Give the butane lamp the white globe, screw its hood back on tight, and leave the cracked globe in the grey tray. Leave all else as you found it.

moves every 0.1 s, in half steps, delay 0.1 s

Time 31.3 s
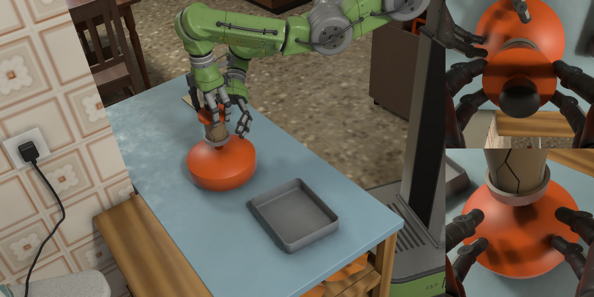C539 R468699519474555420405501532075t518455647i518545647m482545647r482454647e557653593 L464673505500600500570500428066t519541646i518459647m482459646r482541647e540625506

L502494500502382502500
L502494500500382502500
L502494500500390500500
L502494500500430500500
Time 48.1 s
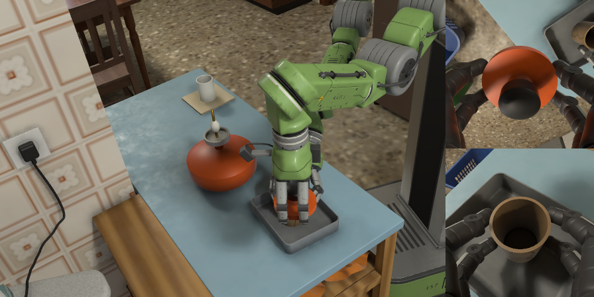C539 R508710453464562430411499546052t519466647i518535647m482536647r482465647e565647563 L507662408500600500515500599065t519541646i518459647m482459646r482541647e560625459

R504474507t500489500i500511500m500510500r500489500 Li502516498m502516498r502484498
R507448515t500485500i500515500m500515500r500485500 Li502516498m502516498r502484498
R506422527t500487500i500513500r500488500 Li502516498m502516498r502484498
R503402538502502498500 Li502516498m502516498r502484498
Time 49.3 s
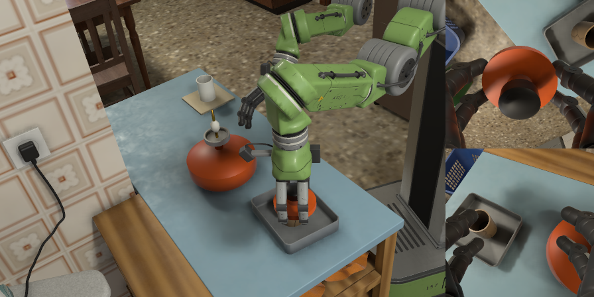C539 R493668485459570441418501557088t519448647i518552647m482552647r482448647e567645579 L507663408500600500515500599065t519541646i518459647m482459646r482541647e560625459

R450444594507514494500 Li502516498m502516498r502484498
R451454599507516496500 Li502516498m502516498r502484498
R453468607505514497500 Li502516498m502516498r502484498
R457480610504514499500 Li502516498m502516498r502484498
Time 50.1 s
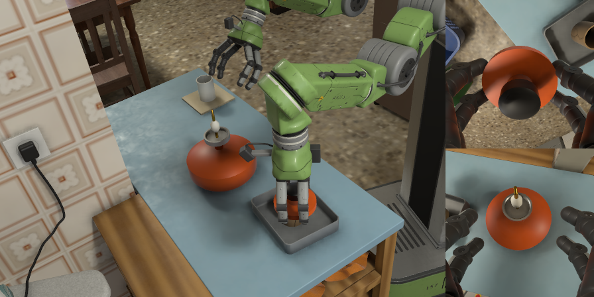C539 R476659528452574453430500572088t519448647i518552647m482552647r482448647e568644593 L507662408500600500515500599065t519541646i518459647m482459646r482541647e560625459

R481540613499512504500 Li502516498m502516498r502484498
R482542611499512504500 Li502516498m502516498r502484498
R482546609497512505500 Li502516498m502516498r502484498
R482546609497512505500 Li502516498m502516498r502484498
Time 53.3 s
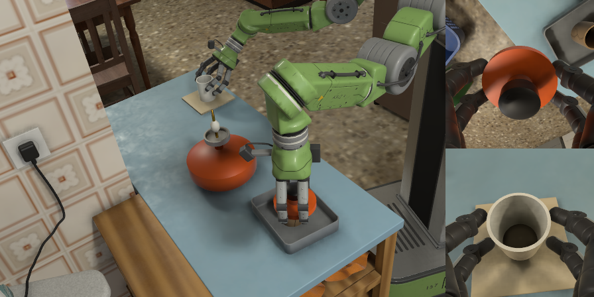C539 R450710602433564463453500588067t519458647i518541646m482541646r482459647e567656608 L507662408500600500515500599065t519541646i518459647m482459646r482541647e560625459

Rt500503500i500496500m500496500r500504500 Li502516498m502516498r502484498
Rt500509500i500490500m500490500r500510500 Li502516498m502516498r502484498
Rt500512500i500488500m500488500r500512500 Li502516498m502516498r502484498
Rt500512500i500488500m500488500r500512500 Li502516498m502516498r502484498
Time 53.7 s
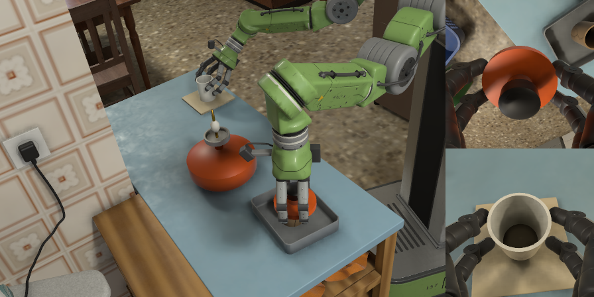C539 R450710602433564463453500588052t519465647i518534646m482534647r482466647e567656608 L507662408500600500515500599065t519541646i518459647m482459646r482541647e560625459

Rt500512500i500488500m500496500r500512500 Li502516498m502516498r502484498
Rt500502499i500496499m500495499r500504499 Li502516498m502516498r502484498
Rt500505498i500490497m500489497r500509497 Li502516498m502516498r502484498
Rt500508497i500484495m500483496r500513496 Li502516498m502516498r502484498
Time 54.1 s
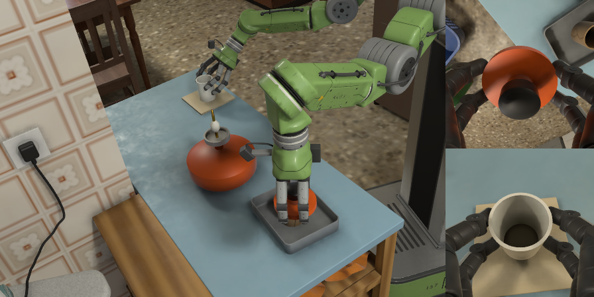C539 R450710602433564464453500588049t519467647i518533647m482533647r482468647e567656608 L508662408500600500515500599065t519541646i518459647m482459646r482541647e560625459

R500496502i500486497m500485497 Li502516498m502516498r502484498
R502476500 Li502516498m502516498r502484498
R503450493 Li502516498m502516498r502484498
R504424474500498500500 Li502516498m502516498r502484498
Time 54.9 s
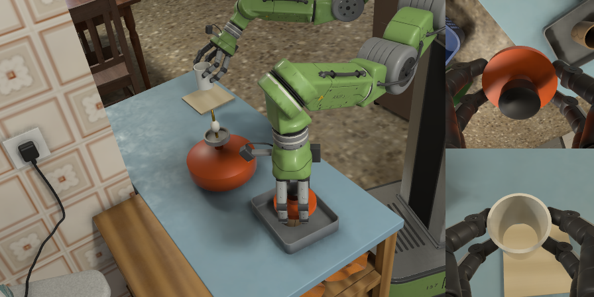C539 R452689588434565462450500586048t519468646i518532646m482532646r482468646e571653605 L508662408500600500515500599065t519541646i518459647m482459646r482541647e560625459

R517438402498490500500 Li502516498m502516498r502484498
R517440402500490500500 Li502516498m502516498r502484498
R517440402500490500500 L503496503500500502500i502516498m502516498r502484498
R517440402498490500500 Li502516498m502516498r502484498
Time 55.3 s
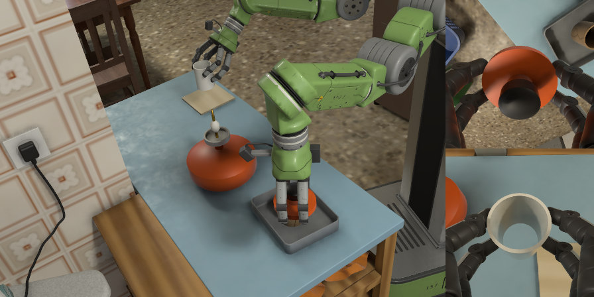C539 R455677567437565458444500583048t519468646i518532646m482532646r482468646e571650602 L507662408500600500515500599065t519541646i518459647m482459646r482541647e560625459

R517440404498490500500e481492480 Li502516498m502516498r502484498
R517440402498490500500e476490477 Li502516498m502516498r502484498
R517440402498490500500e471486474 Li502516498m502516498r502484498
R517440402500490500500e473480469 Li502516498m502516498r502484498
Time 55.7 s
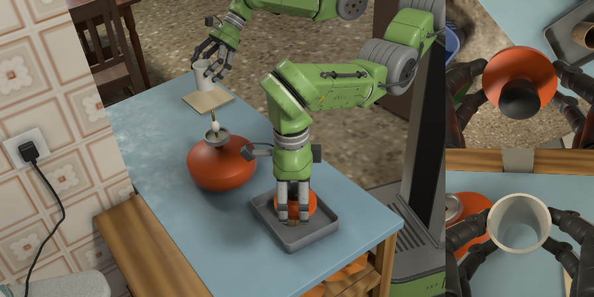C539 R458665546439564453439500579048t519468646i518532646m482532646r482468646e567648597 L507662408499600500515500599065t519541646i518459647m482459646r482541647e560625459

R517442402500490500500e468480466 Li502516498m502516498r502484498
R518450399498492500500 Li502516498m502516498r502484498
R519464395498490500500 Li502516498m502516498r502484498
R519478395500490500500 Li502516498m502516498r502484498
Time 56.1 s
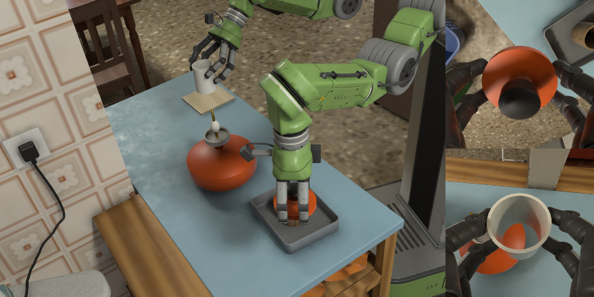C539 R462655524442564450434500575048t519468646i518532646m482532646r482468646e561644590 L507662408499600500515500599065t519541646i518459647m482459646r482541647e560625459

R518490399500490500500 Li502516498m502516497r502484497
R515500421498492500500 Li502516498m502516497r502484497
R510504446498494500500 Li502516498m502516498r502484498
R507502476 Li502516498m502516498r502485498
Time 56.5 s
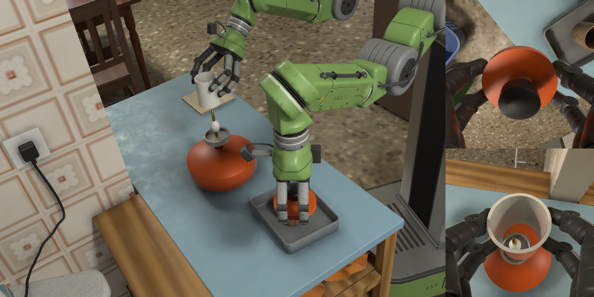C539 R464655507445564447430500572048t519468646i518532646m482532646r482468646e558641583 L507663408499600501515500599065t519541646i518459647m482460646r482540646e560625459

Li502516498m502516498r502485498
Li502516498m502516498r502484498
Li502516498m502516498r502484498
Li502516498m502516498r502484498
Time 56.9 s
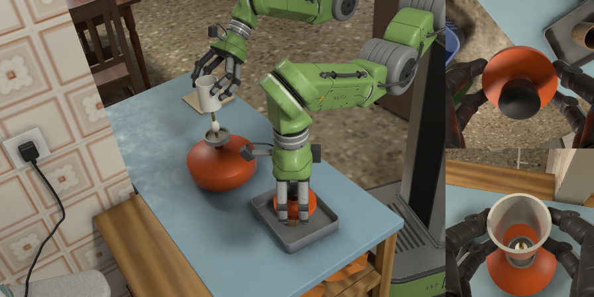C539 R464655506445564446430500571048t519468646i518532646m482532646r482468646e558641582 L507662408499600500515500599065t519541646i518459647m482460646r482540646e560625459

Li502516498m502516498r502485498
R500510502 Li502516498m502516498r502485498
R501528504502500500500 Li502516498m502516498r502484498
R501550504503500497500 Li502516498m502516498r502484498
R503568503 Li502516498m502516498r502485498
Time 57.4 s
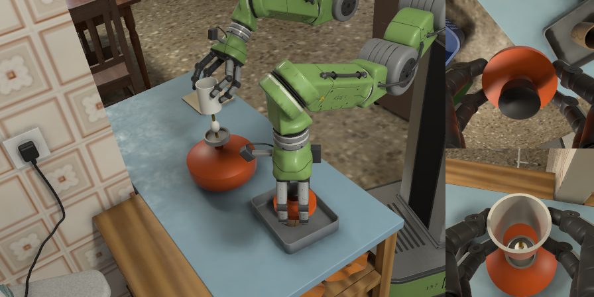C539 R464659506445565447430499571048t519468646i518532646m482532646r482468646e558643583 L507662408499600501515500599065t519541646i518459647m482460646r482540646e560625459

R503578503 Li502516498m502516498r502485498
R503576503500500500500 Li502516498m502516498r502484498
R503562503 Li502516498m502516498r502484498
R503544503 Li502516498m502516498r502485498
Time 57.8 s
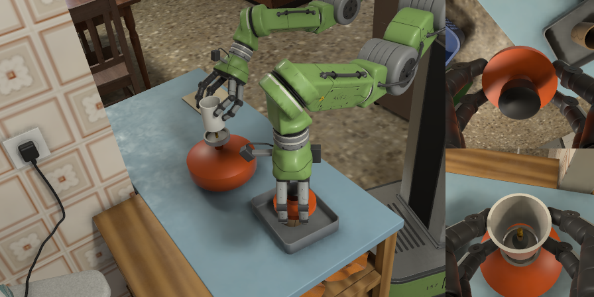C539 R464675506446566448430500571048t519468646i518532646m482532646r482468646e560646584 L507662408499600501515500599065t519541646i518459647m482460646r482540646e560625459

R501528504 Li502516498m502516498r502485498
R501520504 Li502516498m502516498r502485498
R503514503 Li502516498m502516498r502484498
Li502516498m502516498r502484498
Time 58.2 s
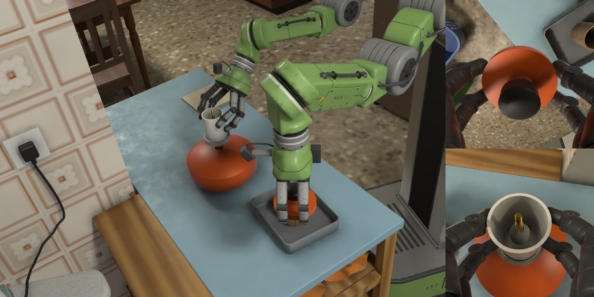C539 R464681506446566448430500571048t519468646i518532646m482532646r482468646e560647584 L507662408499600501515500599065t519541646i518459647m482460646r482541646e560625459

Li502516498m502516498r502485498
Li502516498m502516498r502485498
Li502516498m502516498r502485498
R500502502t500504499i500493499m500493499r500507499 L495496513500502500500i502516498m502516498r502484498
Rt500499500i500499500m500499500r500500501 L482496531500506500500i502516498m502516498r502484498
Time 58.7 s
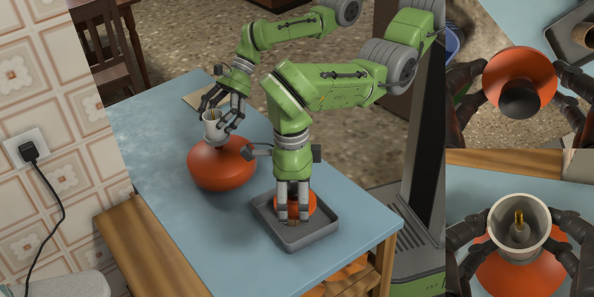C539 R464681506446566447430500571048t519468646i518532646m482532647r482468646e560647584 L507662409499600501516500599065t519541646i518459647m482460646r482540646e560625459

Ri500501500m500501500r500499500 L465498555500512500500i502516498m502516498r502485498
Rt500499500i500502500m500502500r500499500 L448498579500518500500i502516498m502516498r502485498
Rt500498500i500502500m500502500r500498500 L439498594500522500500i502516498m502516498r502485498
Rt500497500i500503500m500503500r500497500 L437498603500524500500i502516498m502516498r502484498
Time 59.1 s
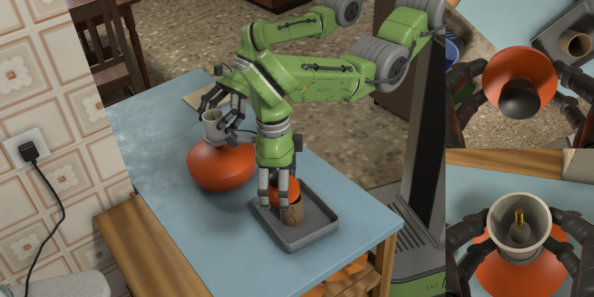C539 R464682506446566448430500571052t519466646i518534647m482535647r482466647e560647584 L497663423500600501527500596065t519541646i518459647m482460646r482541646e556626466

R504496507500496500500t500492500i500508500m500508500r500492500 L442498604500524500500i502516498m502516498r502484498
R506496515498490502500t500490500i500510500m500510500r500489500 L444500605500524500500i502516498m502516498r502485498
R507496523495482503500 L448500606500524500500i502516498m502516498r502485498
R509500531493474504500i500505500r500495500 L451498610500524500500i502516498m502516498r502485498
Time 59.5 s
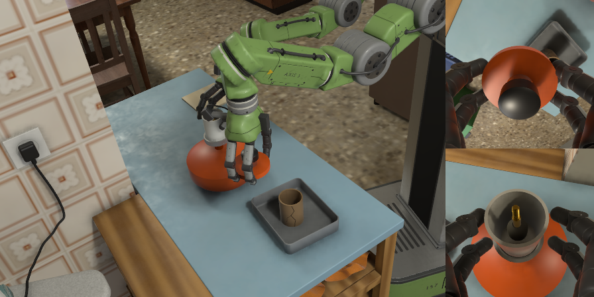C539 R465682508449565443425500567071t519456646i518543647m482543647r482456647e561648586 L485663444500600500543500590065t519541646i518459647m482460646r482541646e550627477

R510500537491470504500m500502500 L454500611500524502500i502516498m502516498r502485498
R508500537491470506500 L454500611500524502500i502516498m502516498r502485498
R510500537491470506500 L457502610500524500500i502516498m502516498r502485498
R510500535491468504500 L460500612500524500500i502516498m502516498r502484498
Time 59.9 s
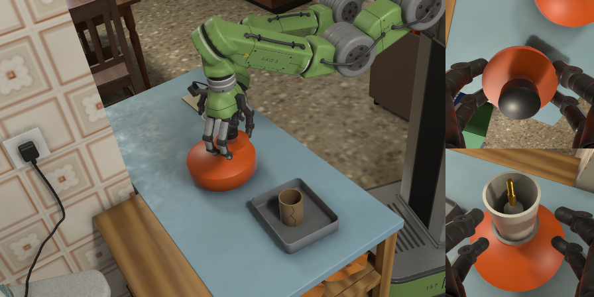C539 R467682515460559430413500550074t519455646i518545647m482545647r482455647e562650592 L475664466500600500558500582065t519541646i518459647m482460646r482541646e545627488

R509514531491470504500 L464502613500524502500i502516498m502516498r502485498
R505540523493476504500 L468502612500524502500i502516498m502516498r502485498
R505564513496486501500 L472504613502524502500i502516498m502516498r502485498
R501572504498494500500 L474504611502524500500i502516498m502516498r502485498
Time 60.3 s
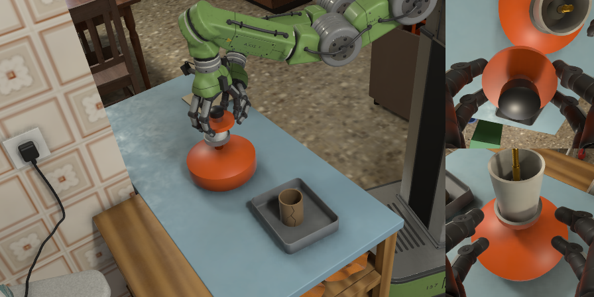C539 R468689519471555421406500534074t519455646i518545647m482545647r482455647e559652594 L468665489500600500571500570065t519541646i518459647m482460646r482541646e541626499

R502566500 L481502595500520500500i502516498m502516498r502485498
R502548500 L487500571500514502500i502516498m502516498r502485498
R504524499 L495500542500508502500i502516498m502516498r502485498
R504508499 L500498518i502516498m502516498r502485498
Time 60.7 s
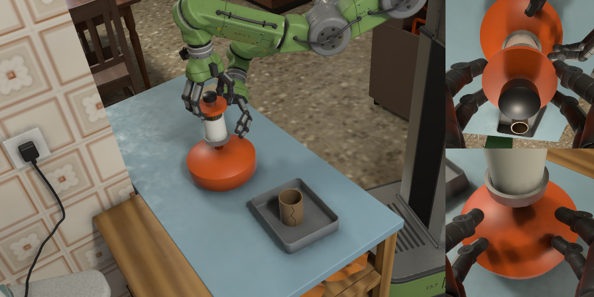C539 R468699519472554421406500533074t519455646i518545647m482545647r482453647e558653594 L464666505500600500578500562065t519541646i518459647m482460646r482541646e539624506

R503506497 Li502516498m502516498r502485498
Li502516498m502516498r502485498
Rr500502500 Li502516498m502516498r502485498
Li502516498m502516498r502485498
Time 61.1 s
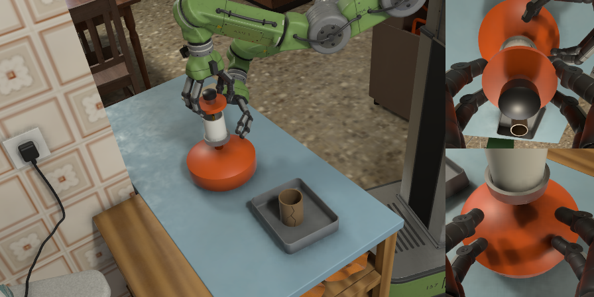C539 R468699519472555421406501533074t519455646i518545647m482545647r482453646e558653594 L464666505500600500579500562065t519541646i518459647m482460646r482541646e539624507

L502500498i502516498m502516498r502485498
L502510498i502516498m502516498r502485498
Rr500503501 L501522496i502516498m502516498r502485498
L501528496i502516498m502516498r502485498
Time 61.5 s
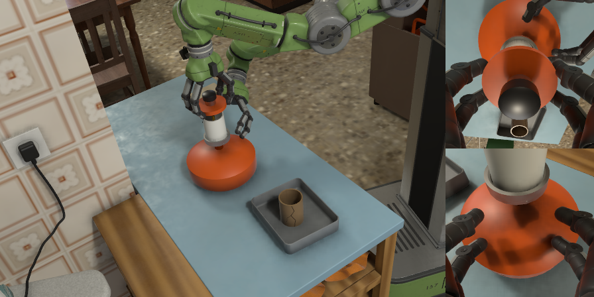C539 R468699519473555421406501533074t519455646i518545647m482545647r482453646e558653593 L464668505500600500578500562065t519541646i518459647m482460646r482541646e539625506

Rr500504501 L501524496i502516498m502516498r502485498
L502512498i502516498m502516498r502485498
Li502516498m502516498r502485498
Lt499489499i502516498m502516498r502484498
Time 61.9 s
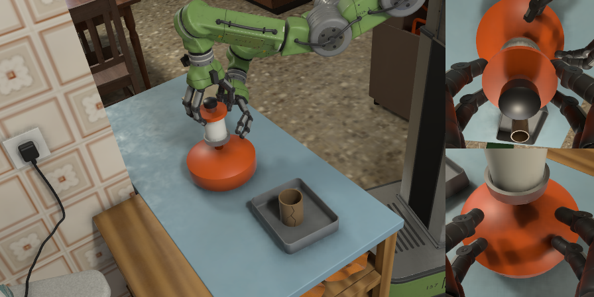C539 R468699519473555421406501533074t519455646i518545647m482545647r482453646e558653594 L464672505500600500578500562065t519541646i518459647m482460646r482541646e539626506

Rr500504501 Li502516498m502516498r502484498
L504500499i502516498m502516498r502484498
Rr500505501 L502506500500504500500i502516498m502516498r502485498
L502512498500512500500i502516498m502516498r502485498
L502510498500530500500i502516498m502516498r502485498
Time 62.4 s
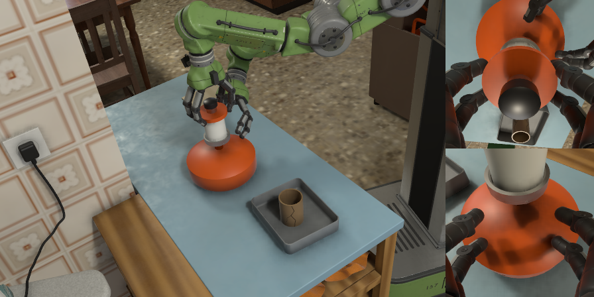C539 R468699519473555421406501533074t519455646i518545647m482545647r482454647e558653594 L464673505500600500581500559065t518541646i518459647m482460646r482541646e539626506

Rr500505501 L502502498500550500500i502516498m502516498r502484498
L502500498500580500500i502515498m502516498r502484498
R502504498 L502502500500604500500i502516498m502516498r502484498
L502502500500614500500i502516498m502516498r502484498
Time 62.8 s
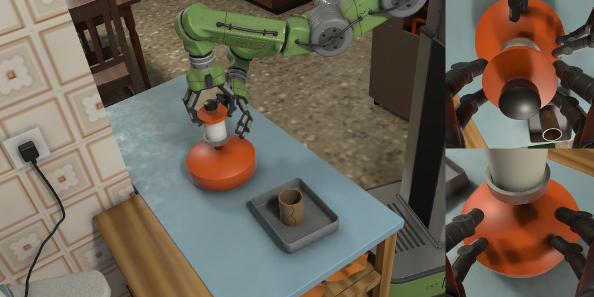C539 R468699519473555421406501533074t519455646i518545647m482545647r482454647e558653593 L463673505500600500599500511065t519541646i518459647m482460646r482541646e540626506

Rr500505500 L502500500500618500500i502516498m502516498r502484498
L504500499500618500500i502516498m502516498r502484498
Rr500505500 L504502499500618500500i502516498m502516498r502484498
L504502499500618500500i502516498m502516498r502484498
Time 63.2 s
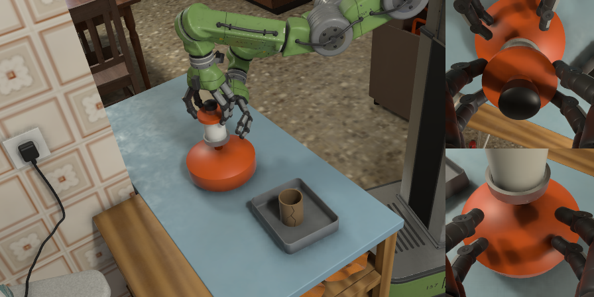C539 R468699519473555421406501533074t519455646i518545647m482545647r482454647e558653593 L463674505500600500575501434065t518541646i518459646m482459646r482541646e540625506

Rr500506500 L504500499500618500500i502516498m502516498r502484498
L504502499498616500500i502516498m502516498r502484498
L504502499498618500500i502516498m502516498r502484498
L504500499500618500500i502516498m502516498r502484498
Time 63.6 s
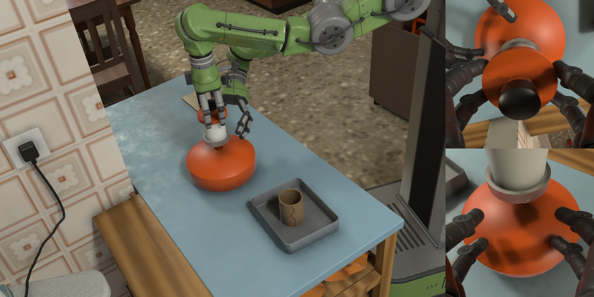C539 R468699519473555421406501533074t519455646i518545647m482545647r482454647e558653593 L463674505499600500501500400065t518541646i518459646m482460646r482541646e540624506

L504502499500618498500i502516498m502516498r502484498
L504502499500618500500i502516498m502516498r502484498
L504502499500618500500i502516498m502516498r502484498
L504502499500618500500i502515498m502516498r502484498
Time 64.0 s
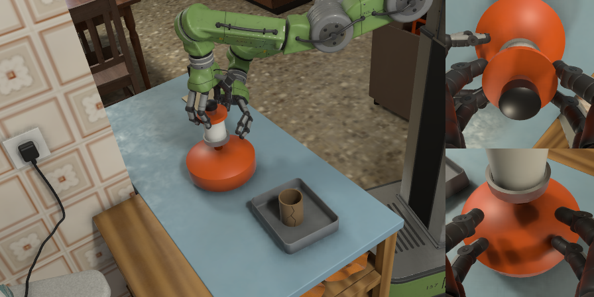C539 R468699519473555421406501533074t519455646i518545647m482545647r482455647e558653594 L463674505500600501426500433065t518541646i518459646m482460646r482541646e540623506

L504502499498618500500i502515498m502516498r502484498
L504502501498618500500i502516498m502516498r502484498
L504502501500618500500i502515498m502516498r502484498
L504502499500618500500i502515498m502515498r502484498
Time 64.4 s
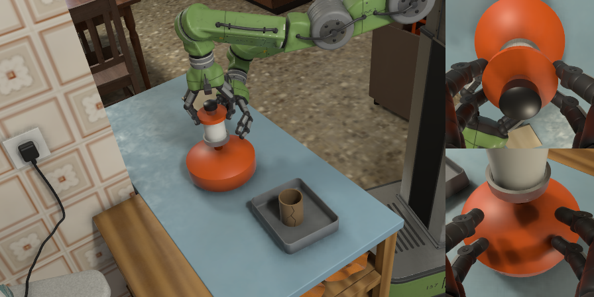C539 R468699519473555421406501533074t519455646i518545647m482545647r482455646e558653593 L463674505500600500400500510065t518541647i518459646m482460646r482541646e540621506

L504502499500618500500i502515498m502515498r502484498e500494500
L504502499500618500500i502515498m502515498r502484498
L504502501500618500500i502515498m502515498r502484498
L504502501500616500500i502515498m502516498r502484498
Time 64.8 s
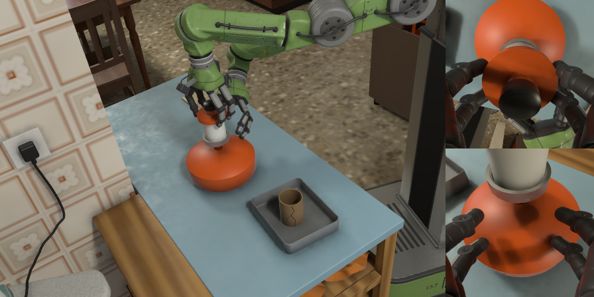C539 R468699519473555421406501533074t519455646i518545647m482545647r482455646e558653593 L463674505500600500441500581065t518541647i518459646m482460646r482541646e541619506

L504502501500616500500i502515498m502516498r502484498
L504502501500618500500i502516498m502516498r502484498
L504502501500610500500i502516498m502516498r502484498
Rr500504501 L502502502500572500500i502516498m502516498r502484498
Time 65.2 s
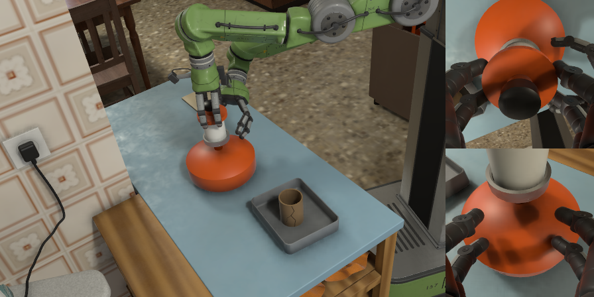C539 R468699519473555421406501533074t519455646i518545647m482545647r482455646e558653594 L463674504499600500519500598065t518541647i518459646m482460646r482541646e541616506

Li502516498m502516498r502484498
Li502516498m502516498r502485498
Li502516498m502516498r502485498
Lt500492499i501512499m501512499r501488499
L504500501t500497500i500504500m500504500r500496500
L504500501502494500500t500501500i500499500m500499500r500501500
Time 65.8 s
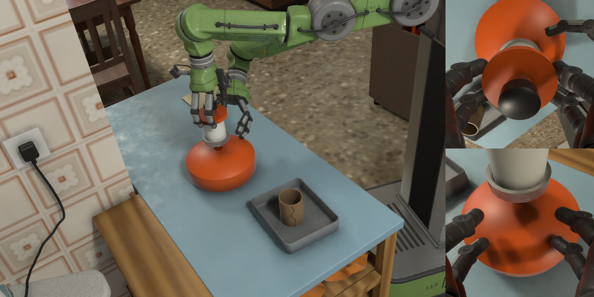C539 R468699519473555421406501533074t519455646i518545647m482545647r482455647e558653594 L463674505499600500531500595066t519541647i518458647m482459646r482541646e541616506

Rr500504500 L504500501502492500500t500502500i500499500m500499500
L504500499500486500500t500502500i500499500m500499500r500502500
L502500500500472500500t500503500i500499500m500499500r500503500
L502498500500452500500t500504500i500497500m500497500r500504500
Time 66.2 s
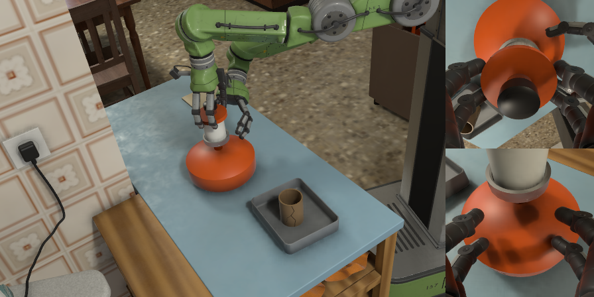C539 R468699519472555421406501533074t519455646i518545647m482545647r482455647e558653593 L464674505500600500520500598071t519543647i518456647m482457646r482543646e541617506

L502496500500422500500
Rr500503500 L502498500500398500500i500498500
L502500500500386500500i500499500
L502498500500382500500i500501500
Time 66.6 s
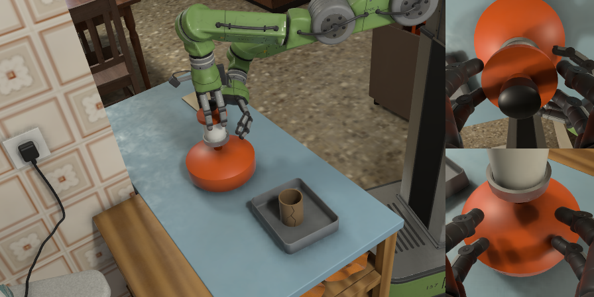C539 R468699519472555421406501533074t519455646i518545647m482545647r482455647e558653593 L464674505500600500456500590077t519546647i518453647m482454646r482545646e541619506

L502498500500382500500i500501500
L502498502500382500500
L502498500500382500500
L502500500500382500500
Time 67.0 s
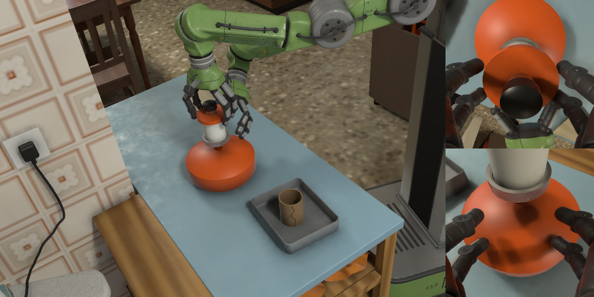C539 R468699519472555421406501533074t519455646i518545647m482545647r482455647e558653594 L463674505500600500404500528076t519546647i518454647m482454646r482545646e540621506

Rr500502500 L502500500502382500500
L502500500502382500500
L502498500500382500500
L504498499500382500500
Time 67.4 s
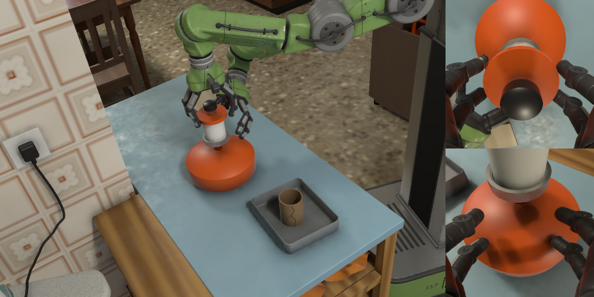C539 R468699519472555421406501533074t519455646i518545647m482545647r482455646e558653594 L463674505500600501415500447076t519546647i518454647m482454646r482545646e540623506

L502498500500384500500
L502498500500384500500
L502498502500384498500
L504500501502382500500
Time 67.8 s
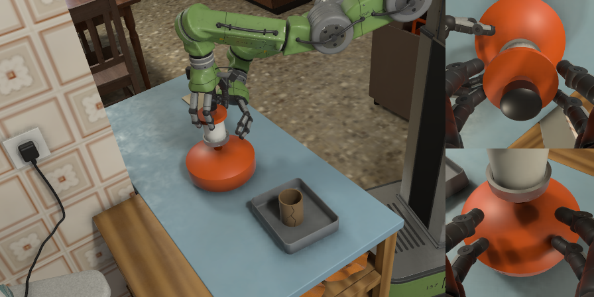C539 R468699519472555421406501533074t519455646i518545647m482545647r482455646e558653594 L463674505500600500482500402076t519546647i518454647m482454646r482546646e540624506

Rr500502501 L502500500500382500500
L503500497500382500500
Rr500501501 L502496500500382500500
L504500499502382500500
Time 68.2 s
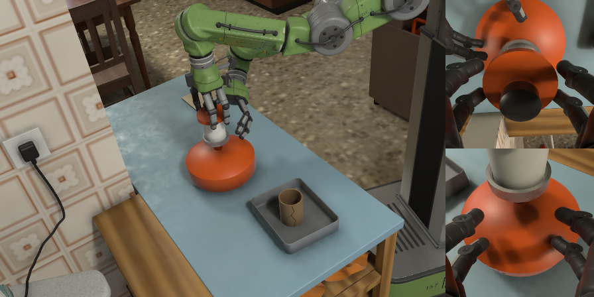C539 R468699519472555421406501533074t519455646i518545647m482545647r482455647e558653594 L464674505500600500562500421076t519546647i518454647m482454646r482546646e540625506

L502498500502384500500
L502498498500384500500
Rr500501500 L502498500500382500500
L504500501500390500500
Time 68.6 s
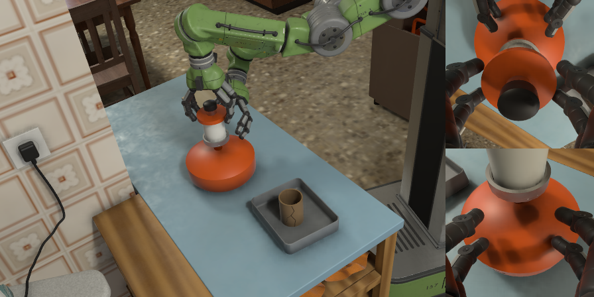C539 R468699519472555421406501533074t519455646i518545647m482545647r482455647e558653594 L463674505500600500600500493076t519546647i518454647m482454646r482546646e540626506

L502498500500428500500
hold
hold
L504500499
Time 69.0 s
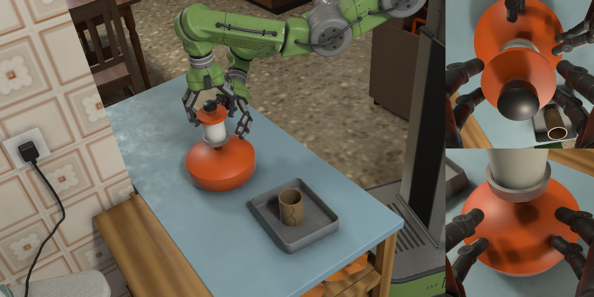C539 R468699519472555421406501533074t519455646i518545647m482545647r482455647e558653594 L463674505500600500597500525076t519546647i518454647m482454646r482546646e539625506

Lt500497500i500503500m500503500r500497500
L503496497500504500500t500492500i500508500m500509500r500491500
R502504498500500502500 L501492496500510500500t500488500i500512500m500512500r500488500
L502494498500528500500t499500500i500502500m500502500r500499500
L502494500500552500500t500498500i500507500m500507500r500495500
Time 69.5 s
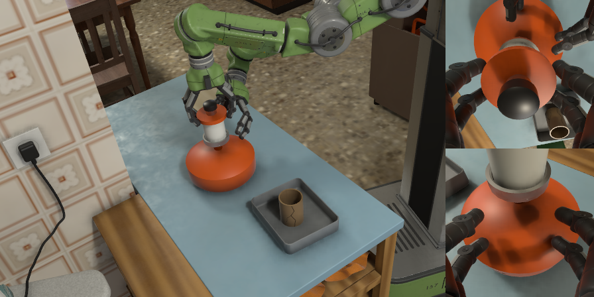C539 R468699519472554421406500533074t519455646i518545647m482545647r482454646e558653593 L463673504500600500598500519067t519541647i518458647m482458647r482541647e539625506

L504496499500580502500t500493499i500513499m500513499r500488499
L504496499500604502500t500490499i500516498m500516498r500484498
L504496499500616500500
L504496499500618500500
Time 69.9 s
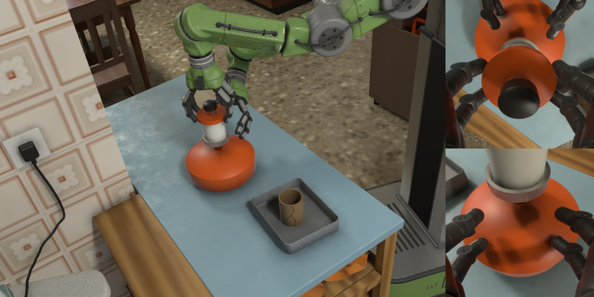C539 R468699519473554421406501533074t519455646i518545647m482545647r482454646e558653593 L463673504500600500592500460066t519540647i518458647m482458647r482540647e540625506

L502496500500618500500
L504496499500618500500
Rr500503500 L504496499500618502500
L504496499500618502500
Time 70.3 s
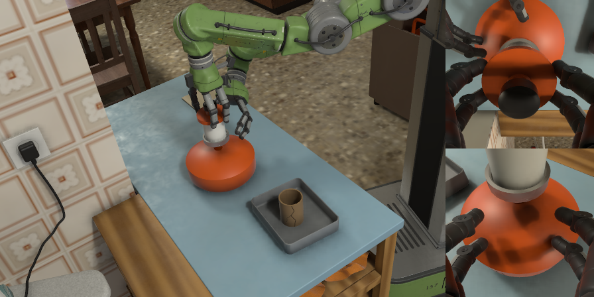C539 R468699519473554421406501533074t519455646i518545647m482545647r482454646e558653593 L463673504500600500531500405066t519540647i518459647m482458647r482540647e540624506

L504496499500618500500
Rr500503501 L504496499500616500500
R504504499 L504496499500618500500
L504496499500618500500
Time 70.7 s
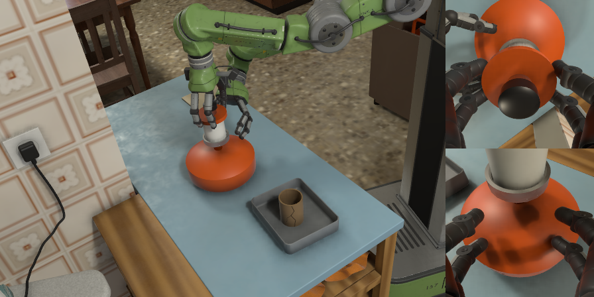C539 R468700519473554421406501533074t519455646i518545647m482545647r482454646e558653594 L463673504500600500451500413066t519540647i518459647m482458647r482540647e540622506

L504496499500618500500e500496500
Rr500504501 L504496499500618500500
L504496499500618500500
L504496499500618500500
